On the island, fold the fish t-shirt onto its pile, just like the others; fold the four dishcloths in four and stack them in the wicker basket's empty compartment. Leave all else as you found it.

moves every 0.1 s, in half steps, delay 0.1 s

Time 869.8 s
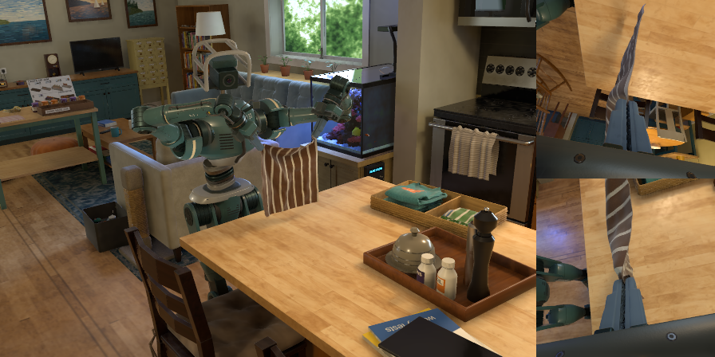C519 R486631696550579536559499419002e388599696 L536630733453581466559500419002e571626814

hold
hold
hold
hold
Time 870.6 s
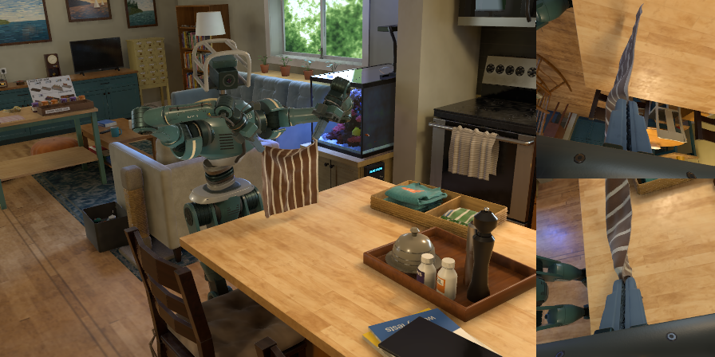C519 R487633695549579536559500419002e389600695 L537633731452581466559500419002e571627814

R506520487 L510520490
R507518484 L512520487
R517514474502500500500e522500496 L520516476
R526512464e533502493 L526514466
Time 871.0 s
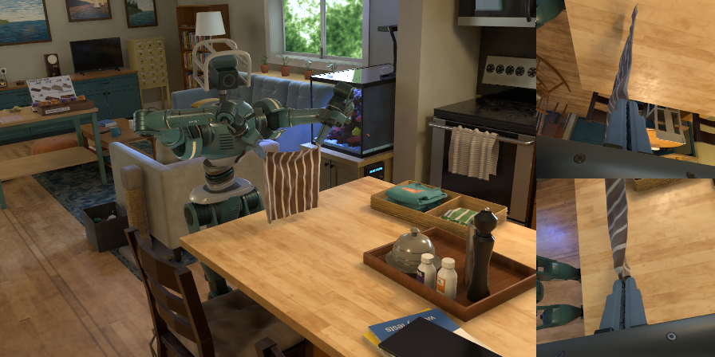C519 R489637691550579536559499420002e392601694 L540637729453581466559500419002e570629812

R529512460e538514488 L529514460
R529512460e540522486 L529512460
R529512462 L529510460
R531510461 L529512460
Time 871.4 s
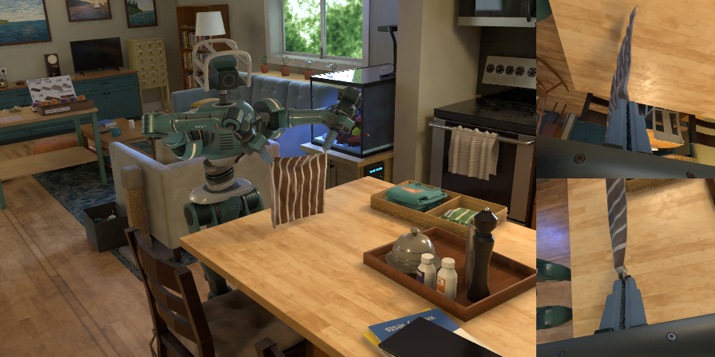C519 R495640682549579537559500420002e401605692 L546640720452581466559501419002e568629805

R531510461 L529514460
R528512464e541524492 L526514464
R513518481 L513516483
R498522500498502498500 L498520502498500498500
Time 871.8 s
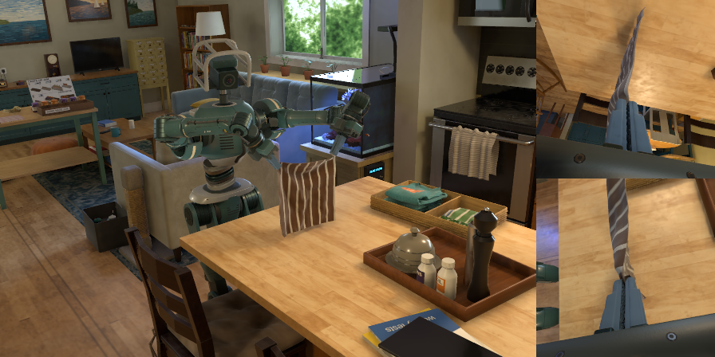C519 R501643675549579537559500420002e409609690 L552643712452581466559500419002e565629798

R492522510 L492522512495500497500
R490522512497500496500 L492522512
R492524512497500496500 L494524509498500498500
R490524512498500498500 L492524512e509508527
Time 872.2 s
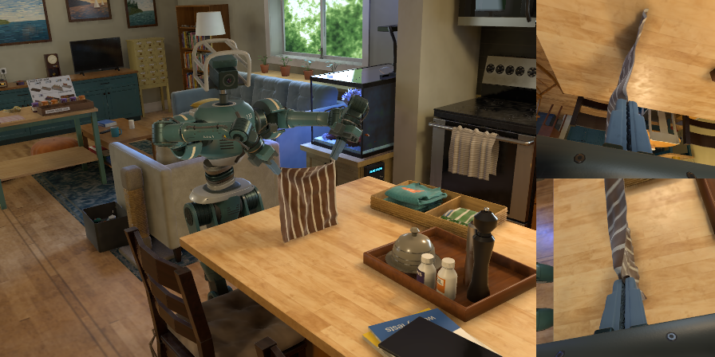C519 R500648677551579535559497419002e403611689 L551648714454581464559498419002e567633803

R485524519498500498500 L486522521498500498500e512510532
R481524526498500498500 L479522529
R477526529498500498500 L476524531498500498500
R476526531498500498500e462500501 L478524531498500498500
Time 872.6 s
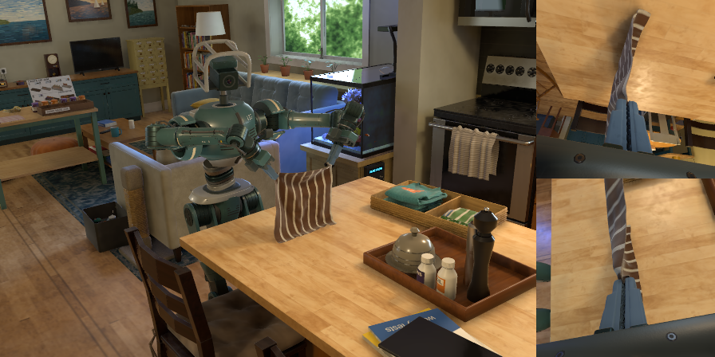C519 R496653681552579533559495419002e396613689 L547653719455581462559496420002e570636811

R476526531498500498500 L478526531498502498500
R478526531498500498500 L478526531498502498500
R477528529498500498500 L478526531498500498500
R477526529498500498500 L478524531498500498500
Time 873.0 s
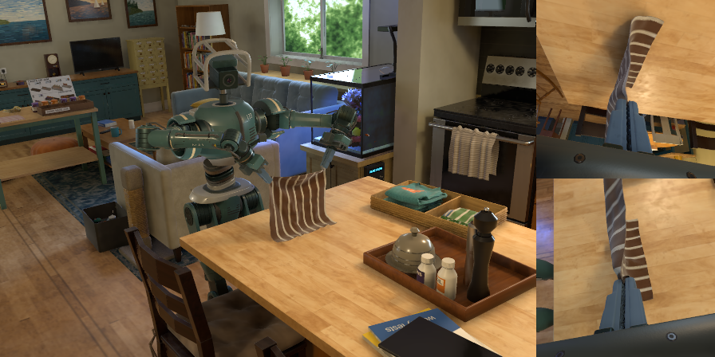C519 R491659689553579532559493419002e388614690 L542659726456581461559493420002e572639819

R478526531498500498500 L478526531498500498500
R478526531498500498500 L478526531498500498500
R477526529498500498500 L478526531498500498500
R477526529 L478524531498500498500
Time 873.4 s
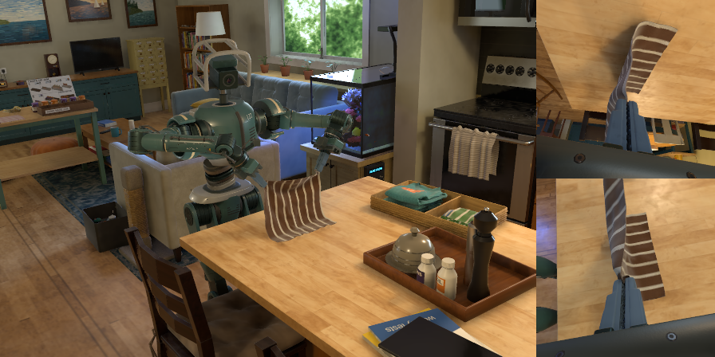C519 R486665695554578530559490420002e381617691 L537665733457581459559491420002e573642827

R476526531498500500500e475500509 L478524533498502498500
R476524533 L478524533
R476524533498500498500 L476524533
R476526531 L476524533500500498500
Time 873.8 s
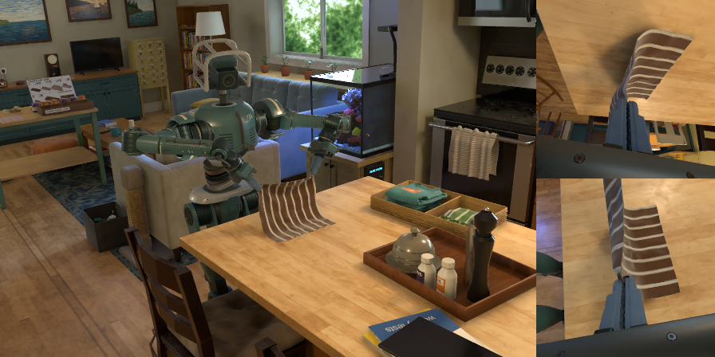C519 R481670703555578529559489420002e375618693 L532670740457580458559489420002e573644834

R476526531 L476524533498500498500
R476526533 L476526533e496500533
R476524533498500500500 L476524533e498494533
R476524531 L476524533500500498500e498496531
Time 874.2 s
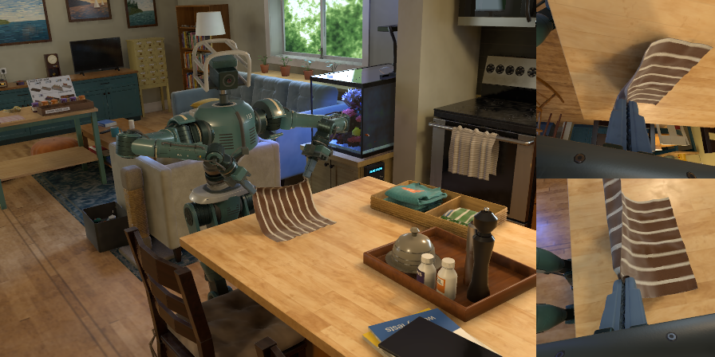C519 R475676710555578529559488420002e370620695 L526676747458580458559488420002e572644842

R474526532 L476524533e496504531
R476524531498500498500 L476524533498500498500
R476526533 L476524533
R478524531 L478522531
